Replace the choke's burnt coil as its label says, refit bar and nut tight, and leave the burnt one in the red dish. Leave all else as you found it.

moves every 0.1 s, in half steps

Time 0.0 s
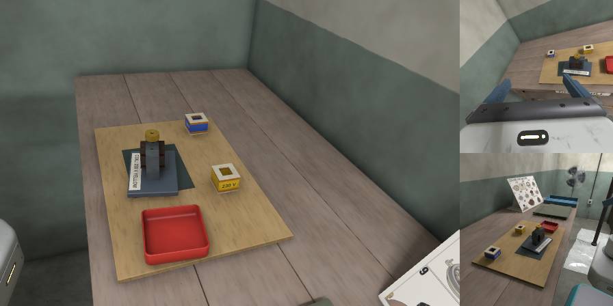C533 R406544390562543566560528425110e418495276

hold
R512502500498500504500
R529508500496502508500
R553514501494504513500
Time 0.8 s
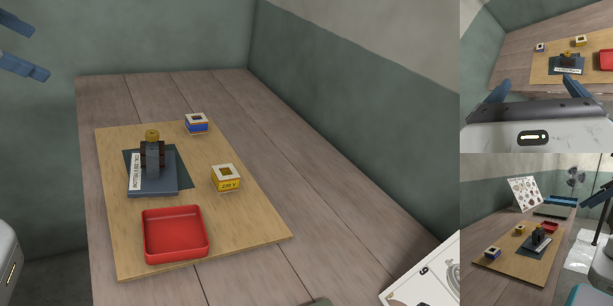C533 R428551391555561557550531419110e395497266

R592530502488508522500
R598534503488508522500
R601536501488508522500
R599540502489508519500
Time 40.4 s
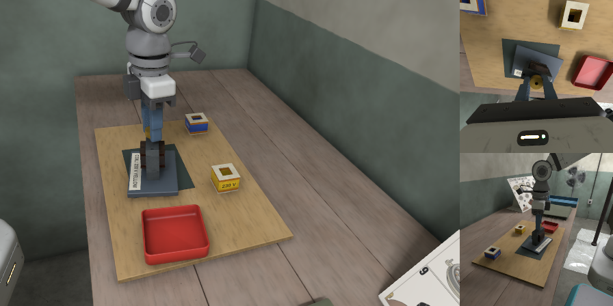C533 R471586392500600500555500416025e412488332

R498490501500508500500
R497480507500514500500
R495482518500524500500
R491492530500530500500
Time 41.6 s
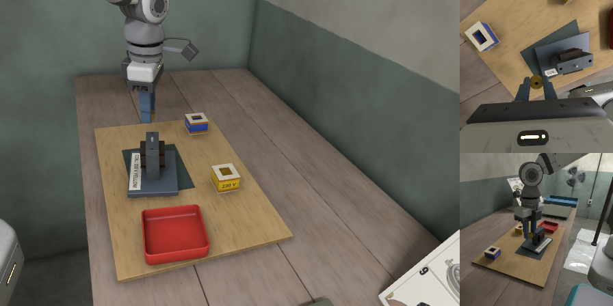C533 R465588414500600500495500400025e416492344

R486536548500534500500
R487542547500534500500
R488550539500532500500
R489552531503528501500
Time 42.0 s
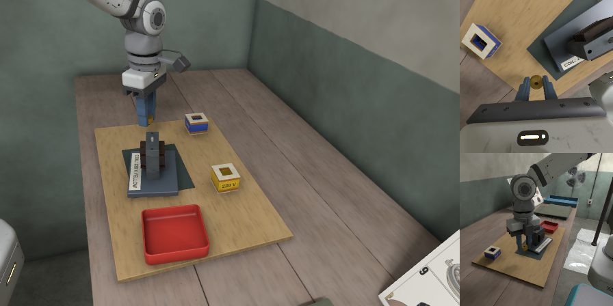C533 R462597424500600499470499405025e419496354

R495544518503518501500
R498532508500510500500
R499516503
R498504501
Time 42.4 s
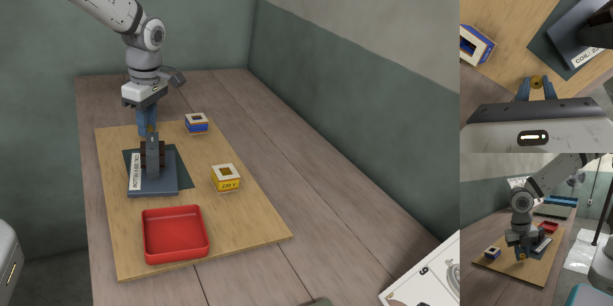C533 R461605426500600500461499408025e420499358

R499498498
hold
hold
hold
R500508500
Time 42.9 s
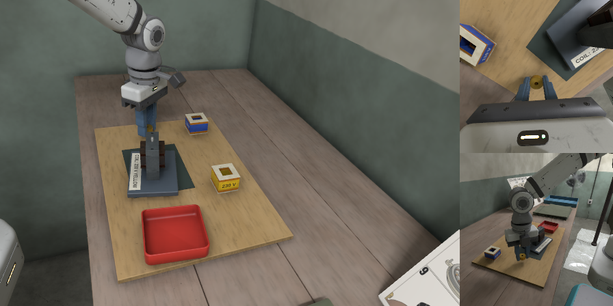C533 R461605426500600500461500408025e420499358

R500518500
R500520500
R500514500
R500508500
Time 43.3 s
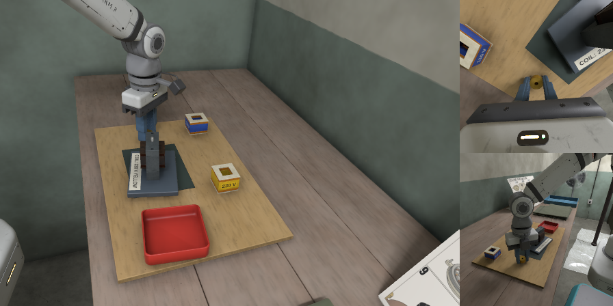C533 R461609426500600500461499408025e421500359

hold
hold
R500500500500500500512
hold
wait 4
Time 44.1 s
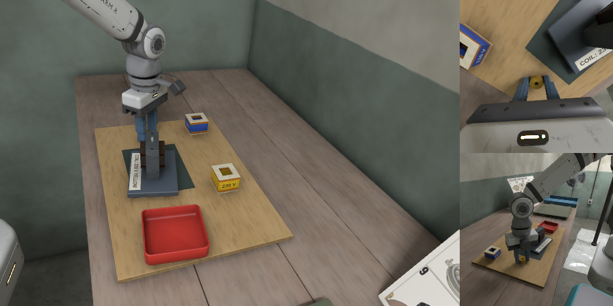C533 R461609426500600500461499408031e421500359

hold
hold
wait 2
R500478500500502500500
R501458497500504500503
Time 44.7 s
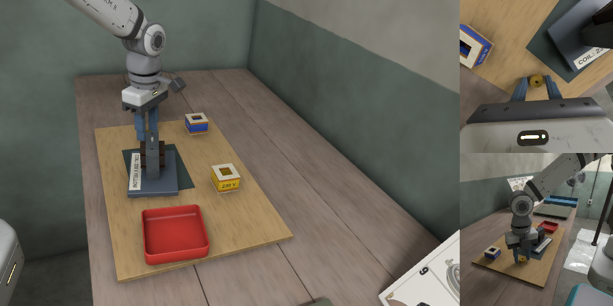C533 R461606426500600500460499408037e421499359

R502442489502516499500
R506438477500530500500
R509442466500536500500
R511452459500538500500
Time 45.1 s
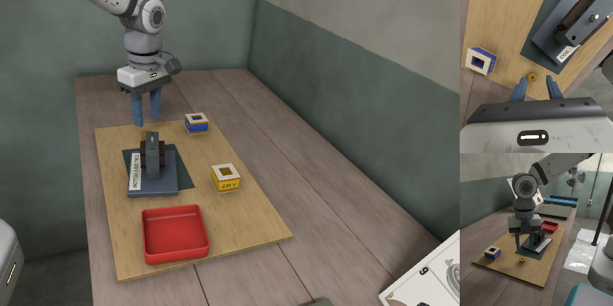C533 R463593421500600500442500419040e418495351

R514460452500538500500
R515466450500538500500
R515470447500538500500
R515476447500538500500
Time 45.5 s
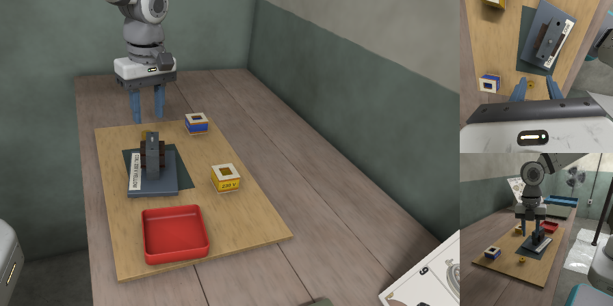C533 R466586410500600501421500439040e415491342

R517478446500538500500
R516482444498538501500
R515486447498538501500
R515490450500536500500
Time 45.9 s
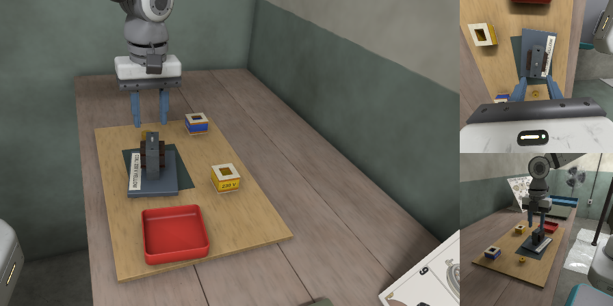C533 R469583398500600500407500464040e413488335

R513496458500534500500
R510502467500532500500
R505504482500520500500
hold
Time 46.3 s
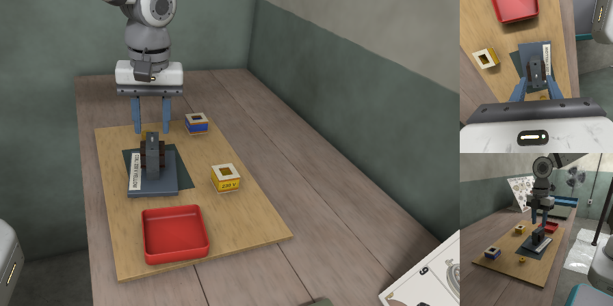C533 R471583392500600501402500482040e411487331

hold
hold
R501510502
R501522502
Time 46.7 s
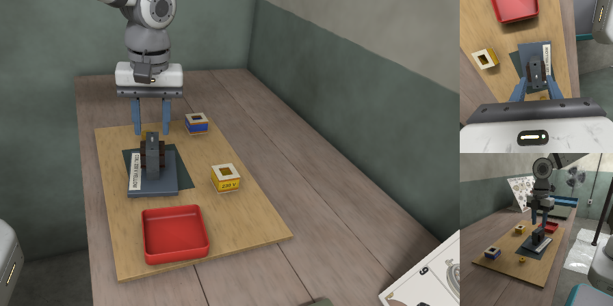C533 R471585392500600501402500482040e412488331

R501528502
R500528500497500499500
R500524500
R501518502500500500500
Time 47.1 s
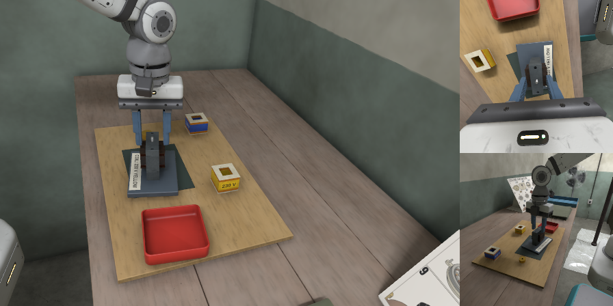C533 R471590393500600499402500482040e414488334

R500508500
hold
R500500500
R500500500500500500460
hold
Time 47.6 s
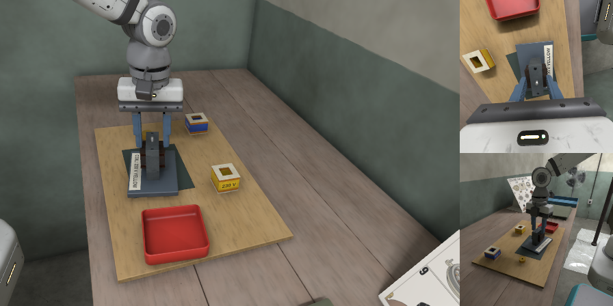C533 R471591392500600500402500482040e414489334

hold
hold
hold
hold
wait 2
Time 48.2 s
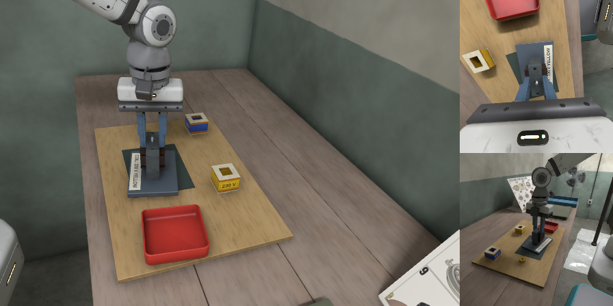C533 R471591392500600500402500482024e414489334

R500484500
R502470499
R503462501
R507466507
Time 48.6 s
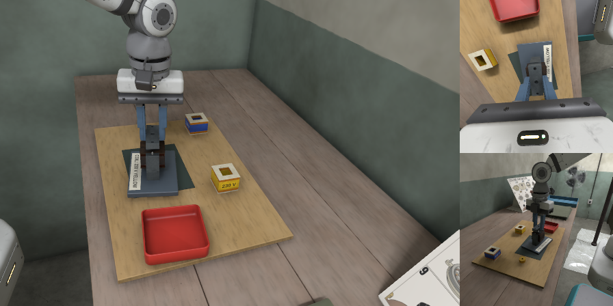C533 R471586392500600500402500482024e413488332

R526480526
R543500544
R559520557
R566534564
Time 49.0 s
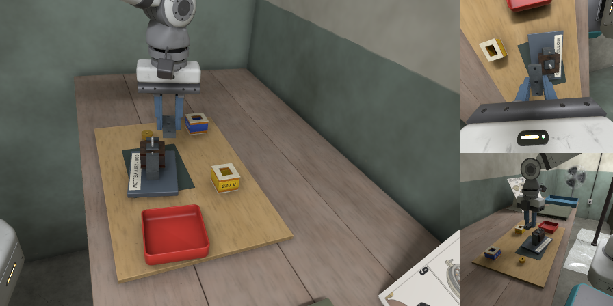C533 R478584399500600499402500482024e420491340

R566548564
R560560559
R546564544
R529564529
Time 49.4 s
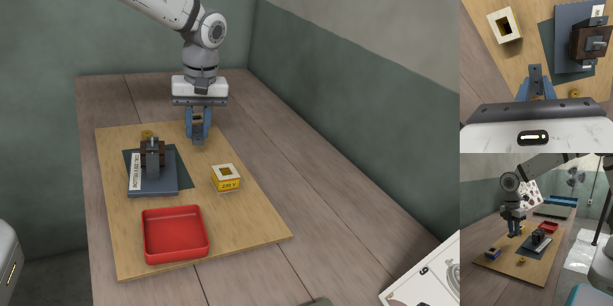C533 R492598413499600499402499482024e433501353

R514552515
R507536507
R501516502
hold
